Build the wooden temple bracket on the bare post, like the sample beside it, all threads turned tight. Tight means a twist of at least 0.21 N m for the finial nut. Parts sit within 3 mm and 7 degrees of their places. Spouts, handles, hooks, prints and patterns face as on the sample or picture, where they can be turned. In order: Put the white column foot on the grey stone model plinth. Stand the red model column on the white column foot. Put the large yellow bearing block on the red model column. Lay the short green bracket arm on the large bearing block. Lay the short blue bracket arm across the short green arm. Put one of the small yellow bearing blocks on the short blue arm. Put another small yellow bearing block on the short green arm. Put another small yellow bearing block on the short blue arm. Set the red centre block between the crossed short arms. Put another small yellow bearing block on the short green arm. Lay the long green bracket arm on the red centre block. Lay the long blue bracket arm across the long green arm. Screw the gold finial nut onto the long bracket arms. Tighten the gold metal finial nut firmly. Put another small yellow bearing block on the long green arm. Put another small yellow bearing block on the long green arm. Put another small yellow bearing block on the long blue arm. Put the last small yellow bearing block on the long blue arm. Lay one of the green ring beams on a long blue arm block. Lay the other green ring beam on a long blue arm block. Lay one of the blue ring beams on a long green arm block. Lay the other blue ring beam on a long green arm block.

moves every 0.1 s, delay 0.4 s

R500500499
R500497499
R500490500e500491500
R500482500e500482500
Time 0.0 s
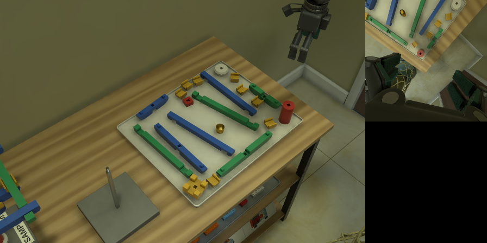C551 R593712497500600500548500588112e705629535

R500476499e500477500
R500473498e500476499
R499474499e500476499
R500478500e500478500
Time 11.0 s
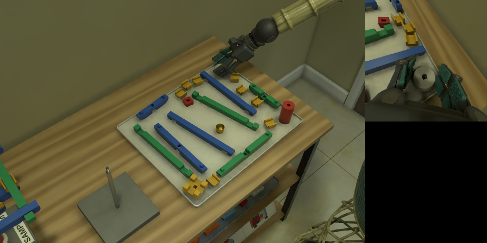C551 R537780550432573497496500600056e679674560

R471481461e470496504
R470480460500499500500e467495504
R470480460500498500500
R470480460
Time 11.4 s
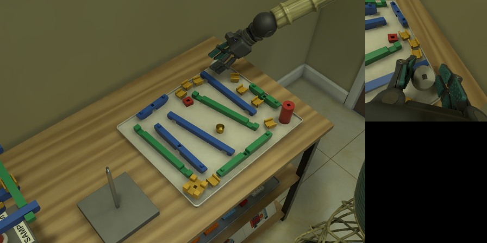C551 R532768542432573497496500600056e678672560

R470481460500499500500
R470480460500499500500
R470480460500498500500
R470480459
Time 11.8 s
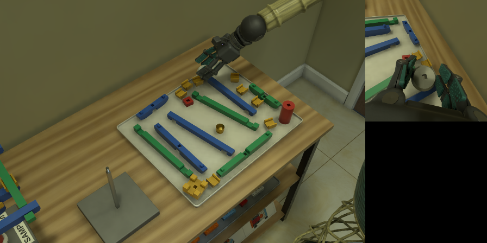C551 R519760525432573496493500600056e664670561

R470480459500499501500
R470480460500499501500e458494492
R470480460500498500500e457493490
R470480460e456491488
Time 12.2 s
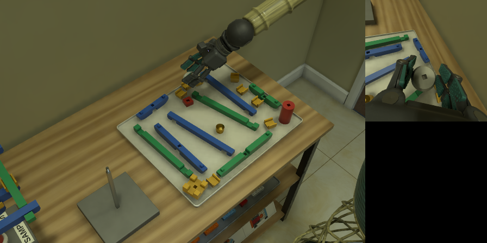C551 R508753510432573495492500600056e646667561

R469480460500499500500e457490487
R470480460500498501500
R470480460
R470480460500499500500
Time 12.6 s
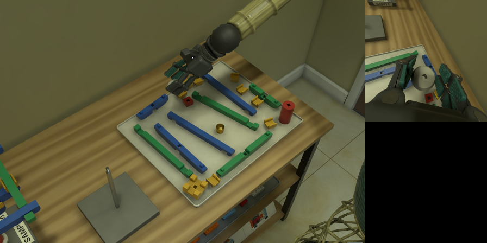C551 R493744491432573493490500599056e628663557

R471481460500499500500e460489480
R470480460500498500500e460492478
R470480460
R470480460
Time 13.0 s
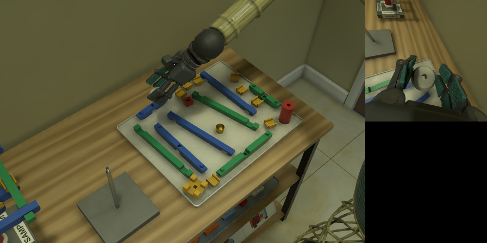C551 R480735473432573492488500599056e609658551

R471480460500499501500
R471480460500498501500e465490472
R471481461e466492471
R471481462500499500500e468491470
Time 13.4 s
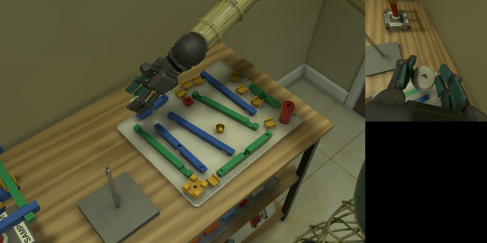C551 R467727456433573490486500599056e591653541

R474482464500499500500e472492472
R477484468500499501500
R481486474500499501500
R484489479
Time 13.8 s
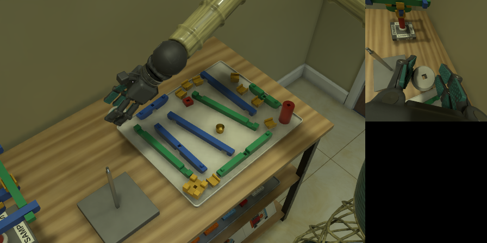C551 R454719439433573489484500599056e575648529

R489492484
R492495489
R496498495e497502497
Re499506501
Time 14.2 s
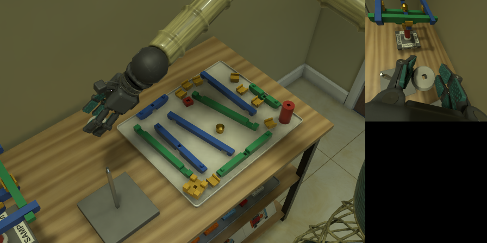C551 R444712426433573488483500598056e564645517

hold
R500500500
R500500499
hold
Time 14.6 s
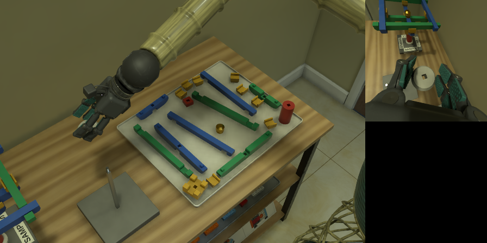C551 R440709420433573488482500598056e561644512

hold
hold
hold
R501500500
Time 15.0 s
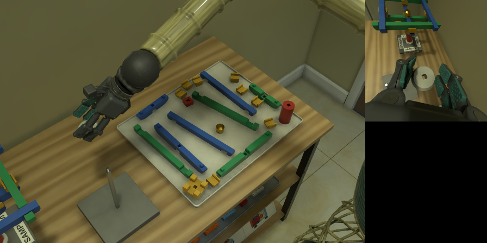C551 R440710420433573488482500598056e561645513

hold
hold
hold
hold
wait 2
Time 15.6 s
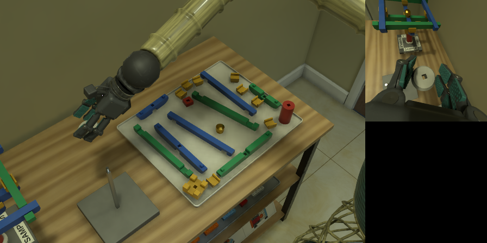C551 R440710420433573488482500598056e561645513

R504500494
R508500487
R513500478500500501500
R518500472
R519500471500500502500
R517501472e494502493
R514502477
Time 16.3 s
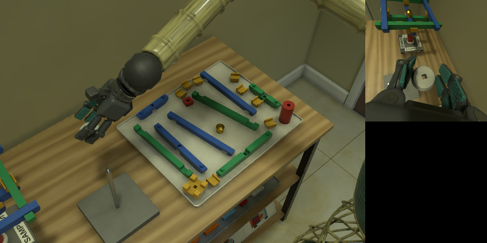C551 R441710419433573488482500598056e560644512

R512502481499500501500
R508504487
R505508493
R502507497
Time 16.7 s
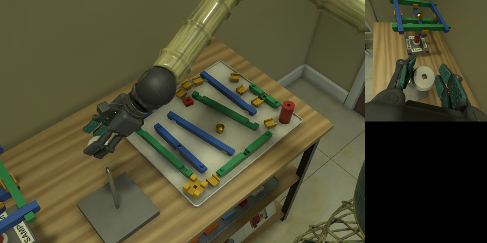C551 R448710407431571488482500598056e558643509

R500504499
R500502500
hold
hold
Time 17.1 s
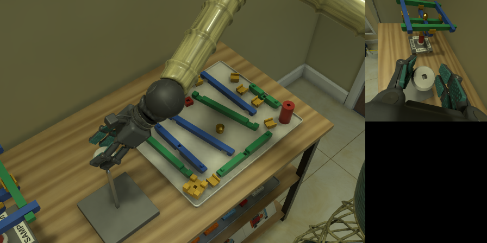C551 R453712400430570487482500598056e556645507

hold
hold
hold
hold
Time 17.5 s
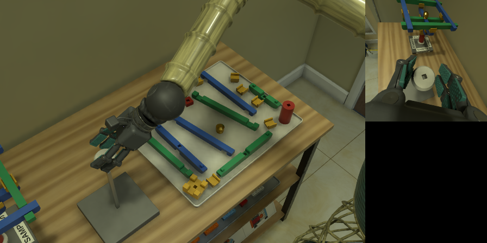C551 R453714400430570487482500598056e556645507

hold
R500504499
R500509499
R500511499
R500510499
R500506499
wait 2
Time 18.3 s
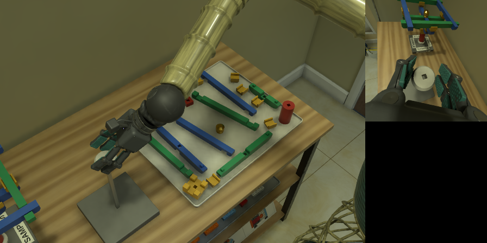C551 R453716400430570487482500598056e556646506

hold
R500502499
R500504499e499505500
R500505500e499506500
R500504500e499504500
R501504500e499504500
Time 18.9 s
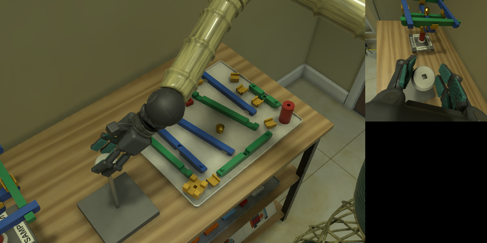C551 R453718399430570487482500598056e555648506

R501505500501500500500
R500506500
R500505500
R500505499
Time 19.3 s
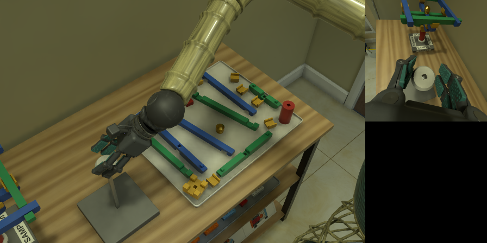C551 R453720399430570487482500598056e555649506

R500504499
R500504500
R500504500
R500504500
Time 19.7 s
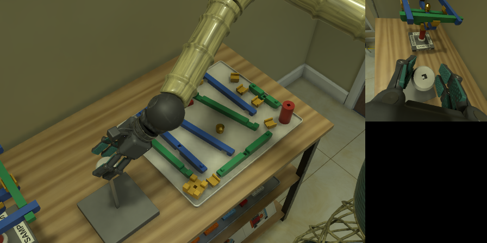C551 R453722399430570488482500598056e554651506

R500504500
hold
hold
hold
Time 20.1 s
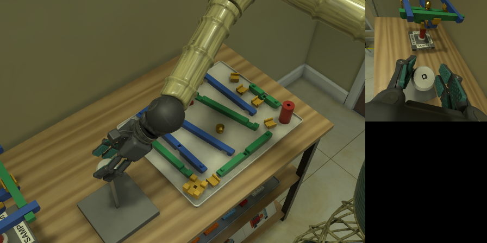C551 R453724399430571488482500598056e554652506

R501505500
R501514500
R501523500
R501529500
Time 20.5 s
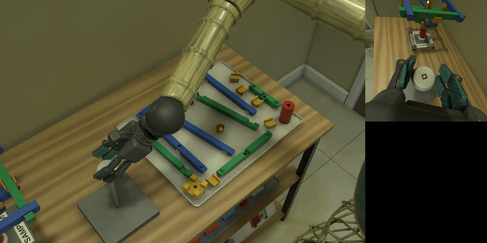C551 R453726399430570488482500598056e554652506

R501532500
R501532500
R501532500
R501533500
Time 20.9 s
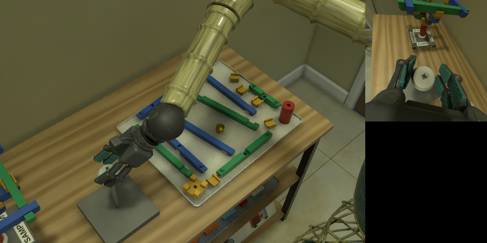C551 R453732399430570488482500598056e553655506

R501533500
R501532500
R501531500
R500532500
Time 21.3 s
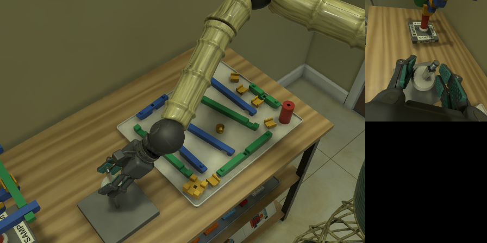C551 R453746399430570487482500598056e551664504

R500531500
R500527500
R501521500
R501515500
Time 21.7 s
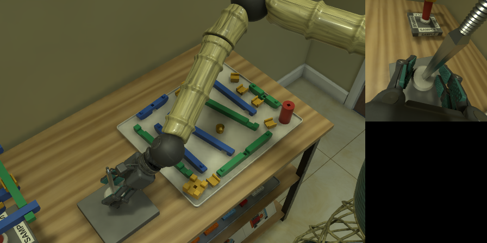C551 R453760399430570487482500598056e550673503

R500510500
R500508500
R500507500
hold
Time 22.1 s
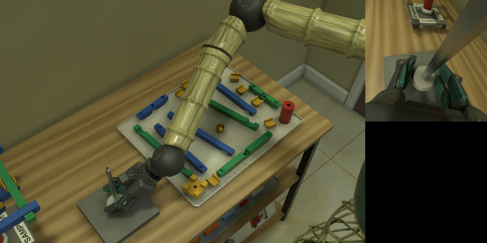C551 R453771399430570487482500598056e549680501

hold
R500500500
hold
hold
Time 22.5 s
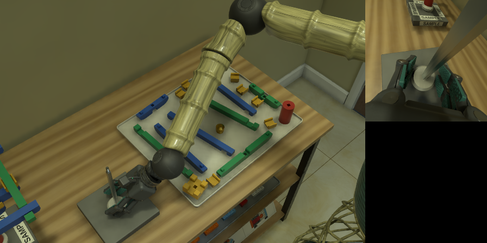C551 R453774399430570487482500598056e549683501

hold
R500500500500500500514
hold
hold
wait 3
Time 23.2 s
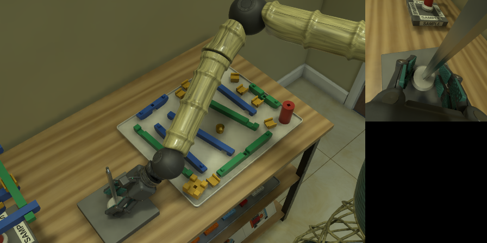C551 R453774399430570487482500598057e549683501

R500491500
R500480500
R500465500
R501455500
R504454502500499500500
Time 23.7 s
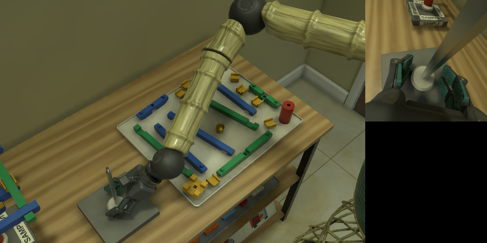C551 R453774399430570487482500598070e549683501

R509460505500497500500
R519473511500494499500e516478521
R528487517500491499500e524487531
R537496524500489500500
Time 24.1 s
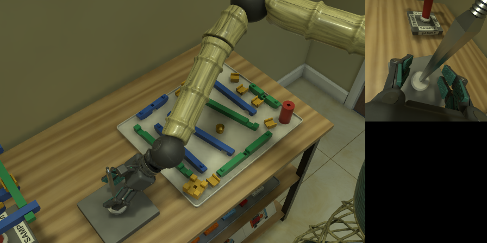C551 R453761399430570487482500598070e550673502

R543501527500487500500
R546503528500486499500
R547503529500486499500
R548504529500485499500
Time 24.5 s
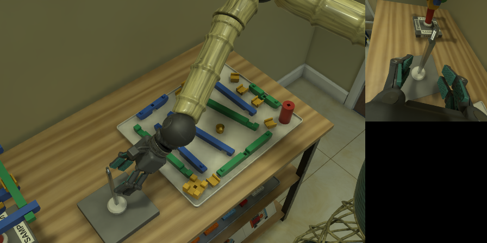C551 R463748405432571480472500596070e557663512

R547503529500485499500
R547503529500486499500
R547503529500486499500
R547503529500485499500
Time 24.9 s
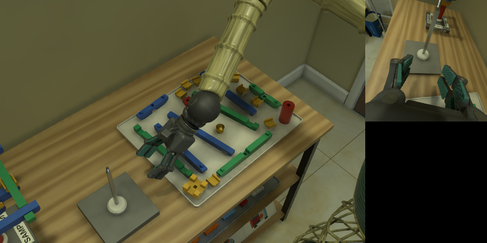C551 R480749416436571469456499590070e573659529

R547503530501485499500e532453507
R547504529501486499500
R546504528501486498482
R547503529501485498500
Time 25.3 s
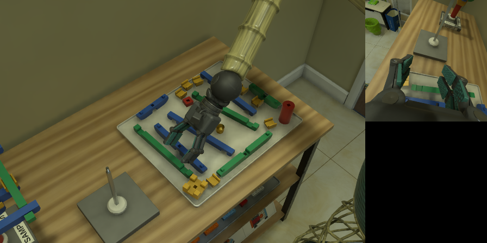C551 R503750430446571455435500576070e592651541

R547502530501485499500
R547503530501486499500e505449477
R547503531501485498500e504457479
R547504531501485498500e502463479
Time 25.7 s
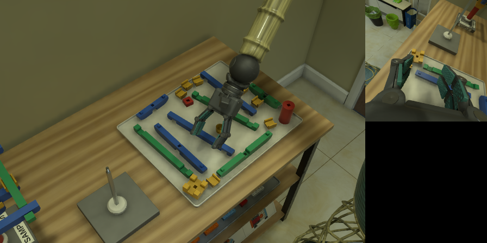C551 R523751443457571445421500561061e605632543

R548504530501485499500e496465476
R548503529502485499500e489467472
R547503530502485499500e485471472
R547504531501485499500e479476470
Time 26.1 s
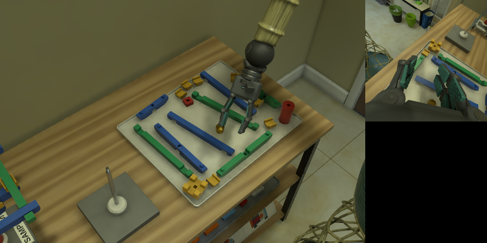C551 R544752456470572437410500543052e610611536

R547504531501485499500e473481468
R544503529501486499500e470486470
R540502526501487499500e472491474
R535502523501488499500e472496477
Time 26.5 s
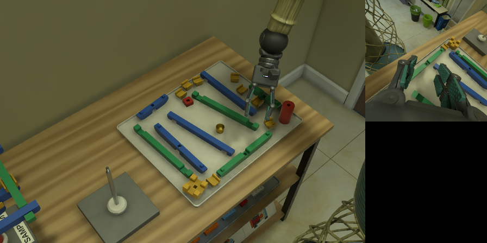C551 R562753467482572433403499526052e609598527

R531503520501490499500e475500481
R524505516501492499500e477503486
R518507512501494499500e477507489
R511512508501496499500
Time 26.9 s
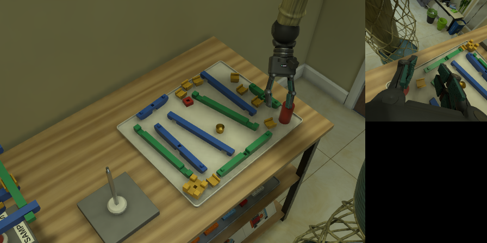C551 R583754481496572431400499504052e600593517

R506516504
R503515501
R501511500500499500500
R500506499
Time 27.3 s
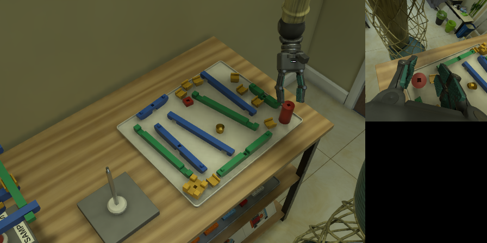C551 R592756487504573432400500494052e591594511

R499503499
hold
hold
R500500500
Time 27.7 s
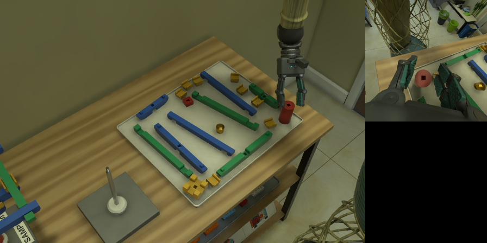C551 R593762487505573432400500493052e588600514

hold
hold
R500491500500501500508
R500483500
R500480499500504500500e512481493
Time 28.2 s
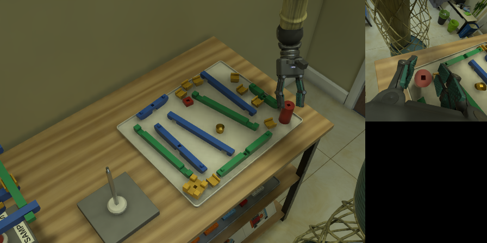C551 R593763487505573432400500493052e587601514

R501483498500508500500e518484499
R501491499500512500500e521490508
R500500500500515500500e523498516
R500504500500517500500
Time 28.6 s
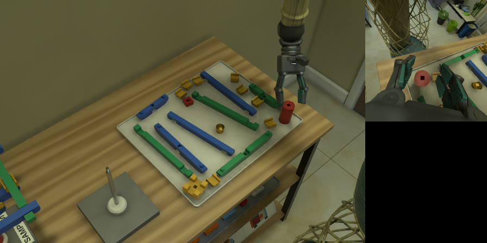C551 R593758488504573432400500494060e588597512

R499505500500518500500
R500504500500518500500
R500504500500517500500e533504522
R500505500500514500500e532506521
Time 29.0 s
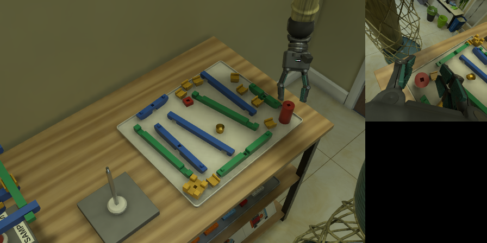C551 R593755487491573433401500514060e597593515

R500507500500511500500e525508519
R499510500501507500500
R499512499
R500509499
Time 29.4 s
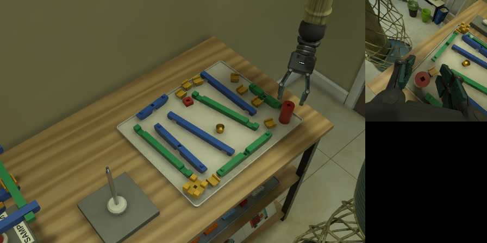C551 R593757488474573437408500539060e610594524

R500504500
hold
hold
hold
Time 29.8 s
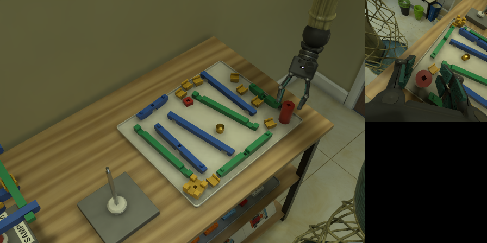C551 R592762487469574440411500546060e617599531

hold
R500500500
hold
hold
R499507499
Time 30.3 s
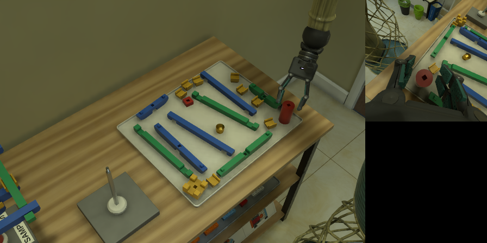C551 R593763488469574440411500546060e617600532

R499514499
R499518500499499500500
R500519500
R500519499e506522515
R500518499e508521515
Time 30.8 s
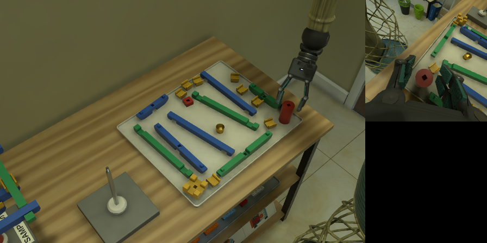C551 R592765487469574440411500546060e617601533

R501514500e504516510
R500510500e502511506
R499505500e501506503
Re501502501
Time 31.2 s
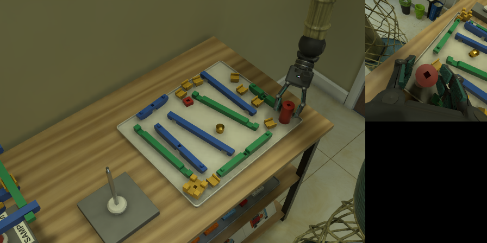C551 R592773487469573439411501545060e616611538

Re501500501
R500500499500501500472e499500500
R500500499
hold
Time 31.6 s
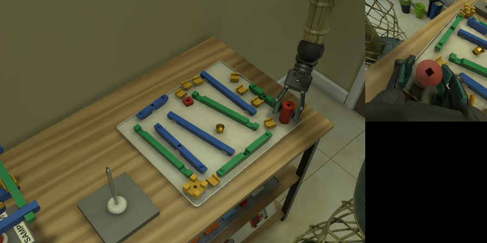C551 R592777488469573439411501545060e617616541

hold
hold
hold
Re507500503
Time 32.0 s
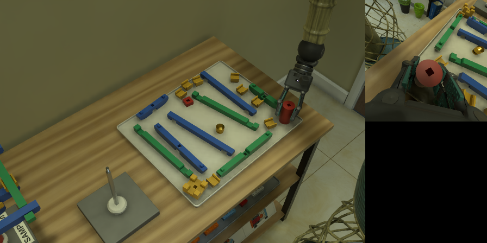C551 R592777488469573439411501546041e617616541

Re518502508
Re525504510
Re525504510
Re524504509
Re524505509
